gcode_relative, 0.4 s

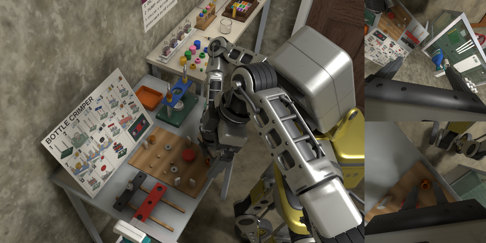R 265 -197 821, 0 0 -100, -48 88 0, 37. L 316 119 1349, 29 -1 -96, 0 100 -1, 110. Base. Camera 386 533 1953, -1 -63 -78, -100 3 0

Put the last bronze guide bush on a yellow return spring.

T1 G91 G1 X0.2 Y0.1 Z-10.2 A0.0 B0.0 C0.0 S37.7
